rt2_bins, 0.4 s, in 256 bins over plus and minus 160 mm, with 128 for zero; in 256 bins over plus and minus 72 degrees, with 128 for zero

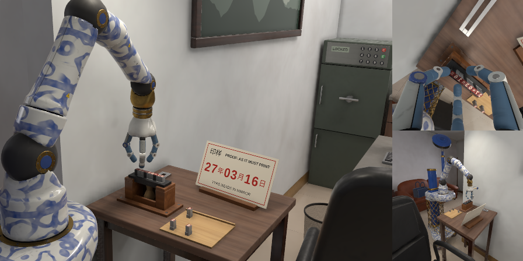R 512 13 137, 6 7 -100, 9 -99 -6, 38, tips 0 -25 146, 24 14 147, -24 14 147. Base. Camera -551 -672 608, 87 41 -28, 43 -90 3

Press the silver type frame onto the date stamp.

0 158 129 125 114 113 190 133 128 122 128 133 131 128 123 131 128 128 128 128
